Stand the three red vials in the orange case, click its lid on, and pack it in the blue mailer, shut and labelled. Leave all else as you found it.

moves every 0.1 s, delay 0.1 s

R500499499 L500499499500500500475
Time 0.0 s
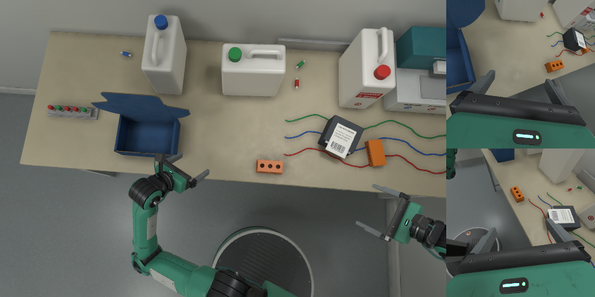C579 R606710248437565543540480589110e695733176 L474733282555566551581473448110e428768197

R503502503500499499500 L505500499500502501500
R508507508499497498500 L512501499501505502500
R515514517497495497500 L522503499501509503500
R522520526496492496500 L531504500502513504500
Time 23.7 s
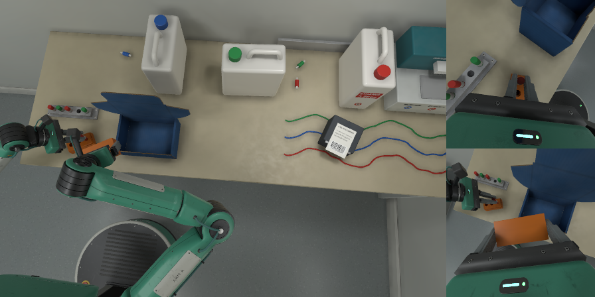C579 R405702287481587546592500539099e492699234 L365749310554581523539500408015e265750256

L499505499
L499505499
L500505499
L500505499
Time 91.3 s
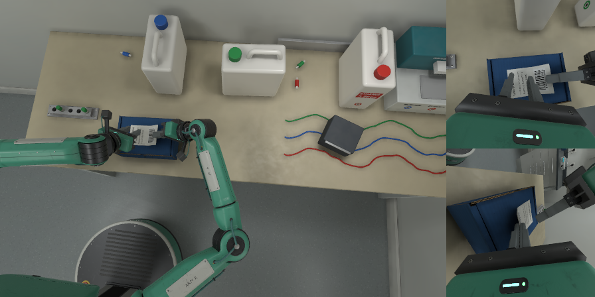C579 R435740310414551505449414503000e504724216 L419736312520584551594497467029e315681273

L505507499
L503508499500500499500
L502508499
L501507499
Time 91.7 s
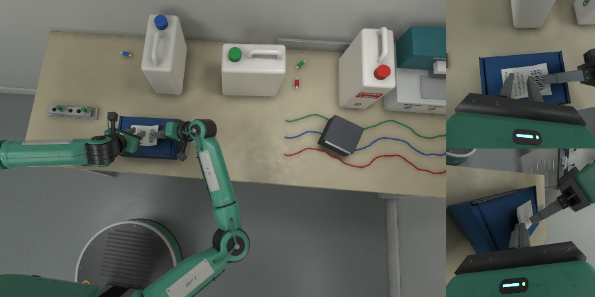C579 R435741310414551505449414503000e504724217 L422740312521583551594496467029e318683273

L500504499
L499500499
hold
hold
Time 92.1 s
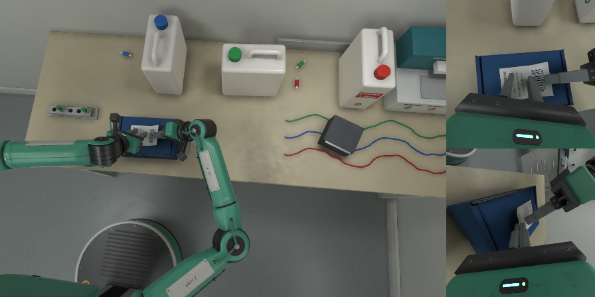C579 R435741310414551505449414503000e504724217 L422742312521583551594496467029e318684273

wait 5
L498500499
L498502499
L499504499
L499504499
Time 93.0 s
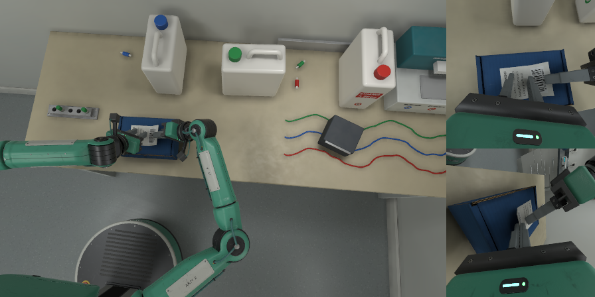C579 R435741310414551505449414503000e504724217 L422742312521583551594496467029e318685273

L499504499
L499506499
hold
L499505499
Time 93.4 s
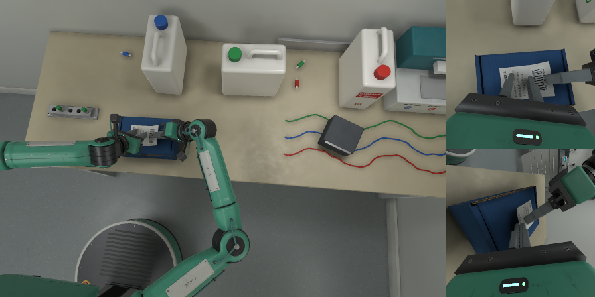C579 R435741310415552506448414503000e504724217 L422743312522583551594496467029e318685273

L499505499499500502500
L499505499499500506500
L500505499499500507500
hold
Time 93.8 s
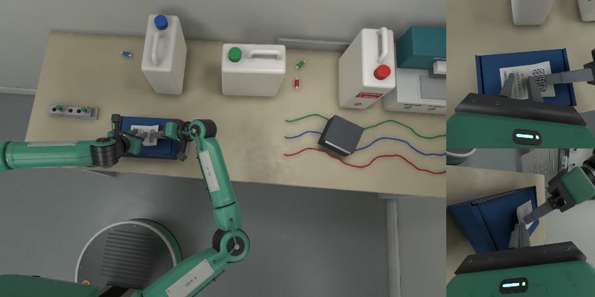C579 R435741310415552506448414503000e504724217 L422743312518584552594500467029e320684273

hold
L499504499500500501500
hold
hold
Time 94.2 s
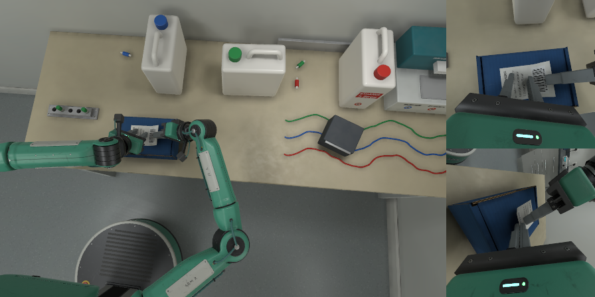C579 R435741310415552506448414502000e505724216 L422743312515584551594503467029e322684272

R499498499499500500512
hold
hold
L499504499
